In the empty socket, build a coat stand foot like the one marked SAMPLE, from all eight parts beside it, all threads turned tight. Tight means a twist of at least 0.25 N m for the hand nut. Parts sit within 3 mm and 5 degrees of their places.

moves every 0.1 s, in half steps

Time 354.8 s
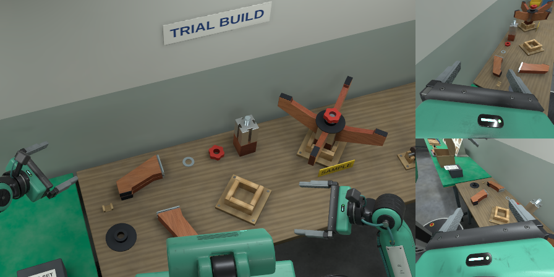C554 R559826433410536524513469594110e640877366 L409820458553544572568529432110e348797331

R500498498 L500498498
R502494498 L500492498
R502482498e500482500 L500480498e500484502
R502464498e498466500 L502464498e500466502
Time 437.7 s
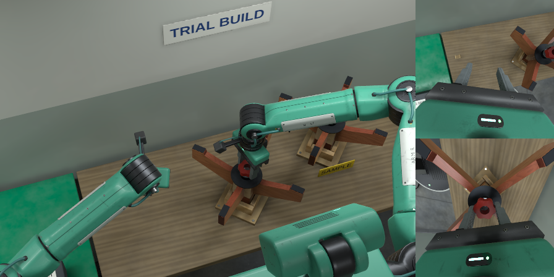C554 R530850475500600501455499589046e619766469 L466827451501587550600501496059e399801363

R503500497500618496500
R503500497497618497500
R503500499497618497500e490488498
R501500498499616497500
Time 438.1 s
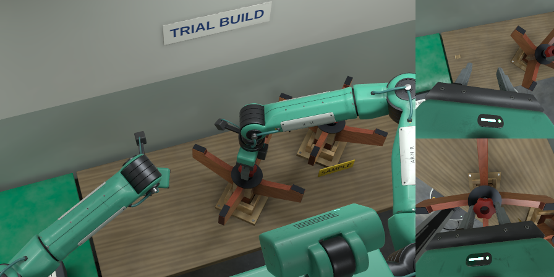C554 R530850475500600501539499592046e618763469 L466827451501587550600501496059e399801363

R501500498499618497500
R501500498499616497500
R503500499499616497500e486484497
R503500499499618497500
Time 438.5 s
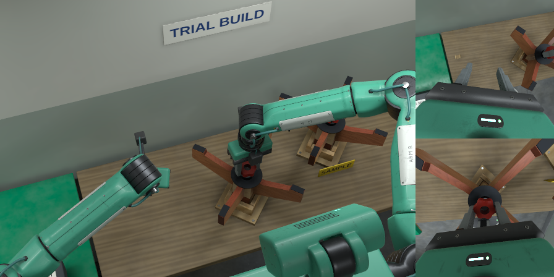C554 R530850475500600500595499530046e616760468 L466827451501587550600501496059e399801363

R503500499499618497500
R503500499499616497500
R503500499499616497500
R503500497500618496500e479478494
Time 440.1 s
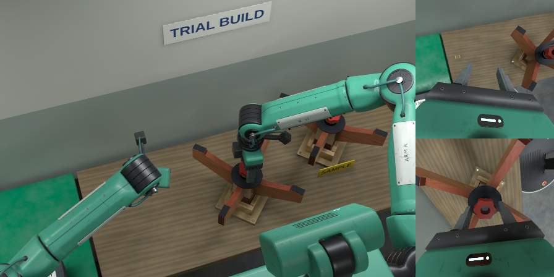C554 R530850475501600500520500402062e612751466 L466827451501587550600501496059e399801363

R503498497500456500500
R503498497499426502500
R503500499499404502500e506520507
R504500500499392502500
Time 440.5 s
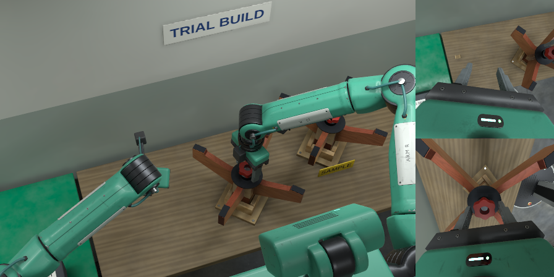C554 R530850475501600500564499423062e613754466 L466827451501587550600501496059e399801363

R503498499499388502500
R503498499499388502500
R501498498499388502500e502520505
R501498498499388502500
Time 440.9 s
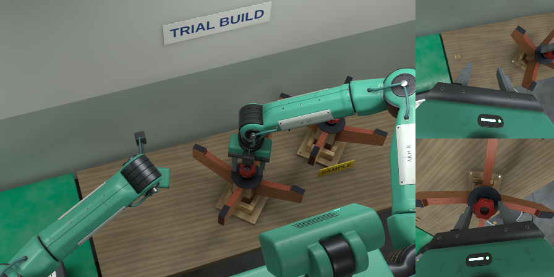C554 R530850475501600500600499495062e615758468 L466827451501587550600501496059e399801363

R503498499499386502500
R503498499499388502500e507518505
R503500499499388504500
R503498499499388504500
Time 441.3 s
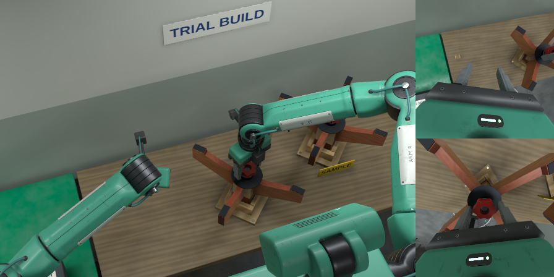C554 R530850475501600500571499571062e617762469 L466827451501587550600501496059e399801363

R503498499499386502500e503518503
R501498498499388502500
R501498498499388502500e499512502
R503498499499388502500
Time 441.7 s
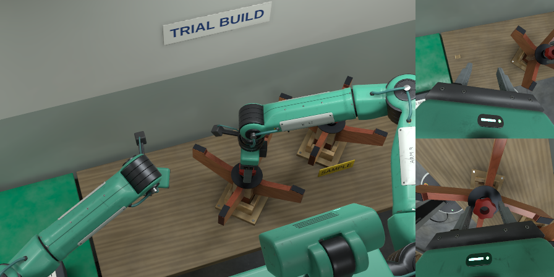C554 R530850475501600500495500600062e618765469 L466827451501587550600501496059e399801363

R503498499499386502500
R503500499499388502500e501514503
R501500498499388502500
R501498498499388502500
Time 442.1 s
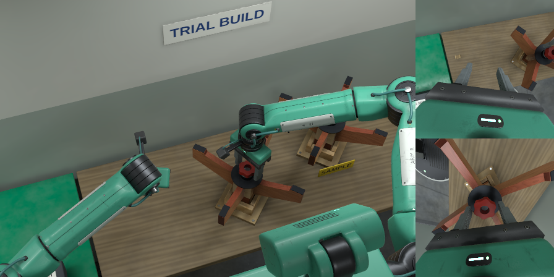C554 R530850475501600500423501564062e619768469 L466827451501587550600501496059e399801363

R503498499499386502500e499512502
R503498499499396502500
R503498497499412502500
R503500497497438501460
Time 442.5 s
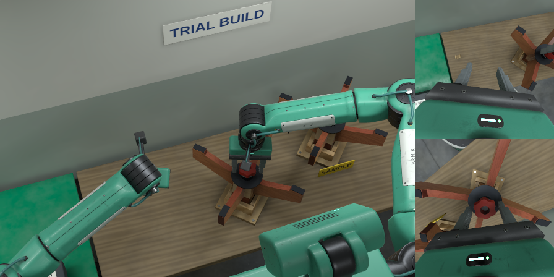C554 R530850475501600500400501493062e620770470 L466827451501587550600501496059e399801363

R501498498500472500460
R500498500500494500460
R503498499500500500490
R503498499502516501490
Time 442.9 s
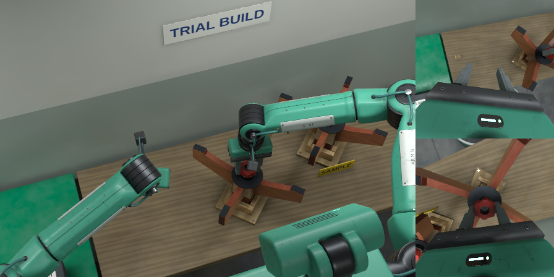C554 R530850475501600500402501480046e620770470 L466827451501587550600501496059e399801363

R503498499502546501490e498492499
R503498499501574498500
R503498499501596498500
R503498499503608499500
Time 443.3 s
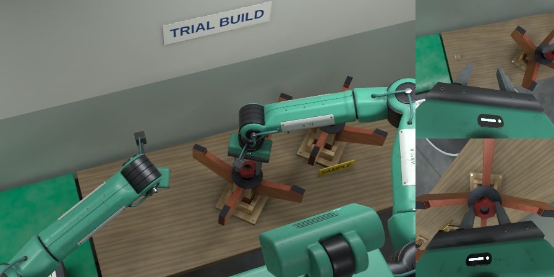C554 R530850475500600499404501530046e620769470 L466827451501587550600501496059e399801363

R503498499501612496500e492488499
R503498499501614496500
R503498499501614496500
R503498499501612496500e485488499
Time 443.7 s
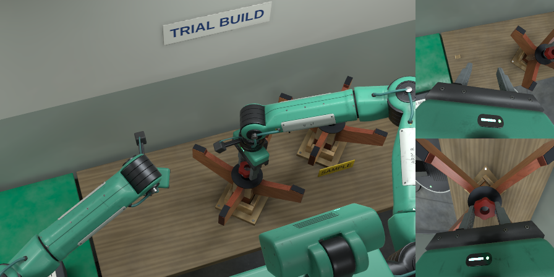C554 R530850475500600500457500590046e619767469 L466827451501587550600501496059e399801363

R503498499500612496500
R503498499500612496500
R503498497500612496500e485488499
R503500497500614496500
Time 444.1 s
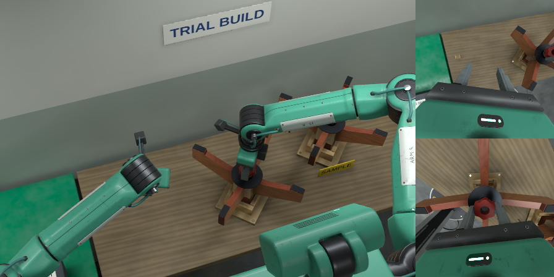C554 R530850475500600500538500592046e618764469 L466827451501587550600501496059e399801363

R503498499500614496500
R503500499500612496500e486484497
R503500499501612496500
R503500499501612496500
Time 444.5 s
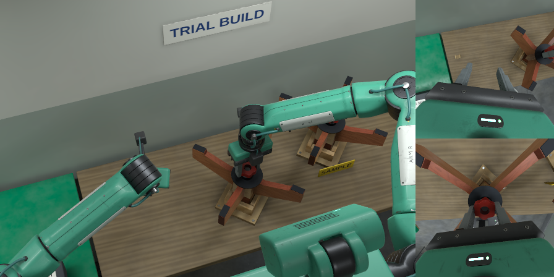C554 R530850475500600500594500534046e617760468 L466827451501587550600501496059e399801363

R503500499500612496500
R503500499500614496500
R505500498500612496500e482480495
R505500498500612496500
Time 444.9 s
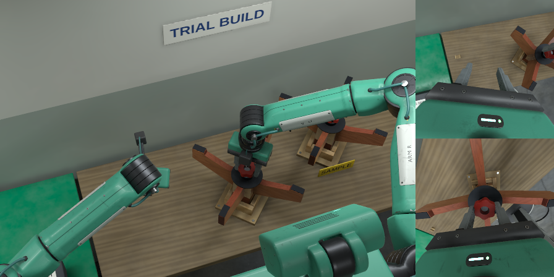C554 R530851475499600501588501453046e615757467 L466827451501587550600501496059e399801363

R505500498498612495500
R503500497498604495500
R503500497496590494500
R503500497495562496500
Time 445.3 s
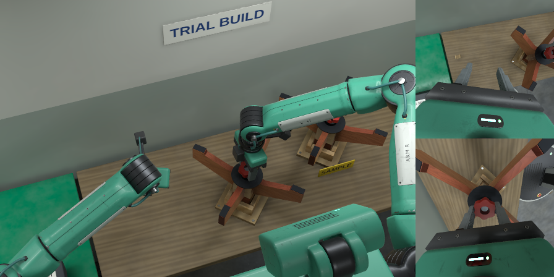C554 R530851475500600502533502405046e613753466 L466827451501587550600501496059e399801363

R503500497497528497500
hold
hold
R503500497496500499516
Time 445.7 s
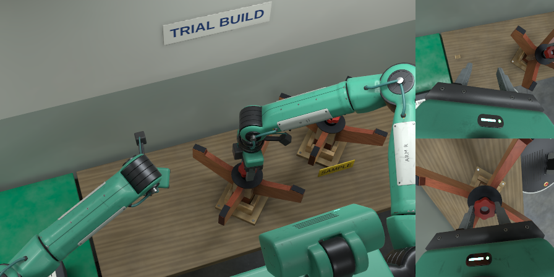C554 R530851475500600502521502402046e612752466 L466827451501587550600501496059e399801363

hold
hold
hold
R501496498500496500500e494498500
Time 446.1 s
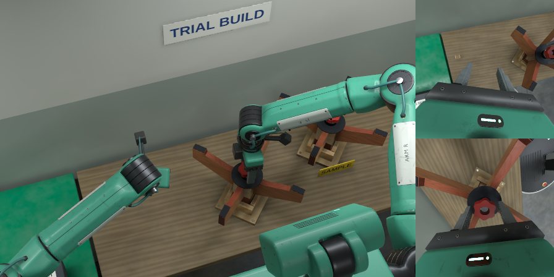C554 R530851475501600500521500402062e612752466 L466827451501587550600501496059e399801363

R503498499500470500500e497504501
R503500499499440502500
R503500499497414501500
R503498499499396502500
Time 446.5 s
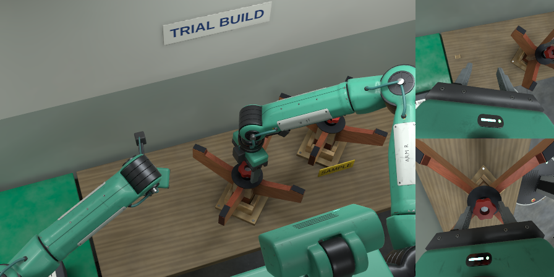C554 R530851475501600500557499418062e613754467 L466827451501587550600501496059e399801363

R503498499499390502500e508522507
R503500499499388502500
R503498499499386502500
R503500497499388502500e505520504
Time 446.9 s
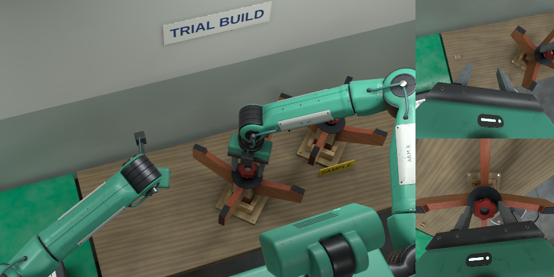C554 R531851475501600500599499486062e615759468 L466827451501587550600501496059e399801363

R503498499499388502500
R501498498499388502500
R501498498499386504500e505518504
R503498499499388504500
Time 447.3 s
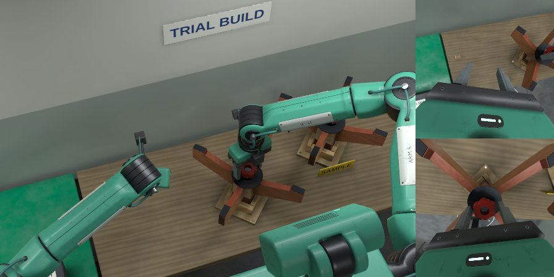C554 R530851475501600500577499564062e617762468 L466827451501587550600501496059e399801363

R503498499499388502500
R503498499499388502500e503516503
R503500499499388502500
R501498498499388502500
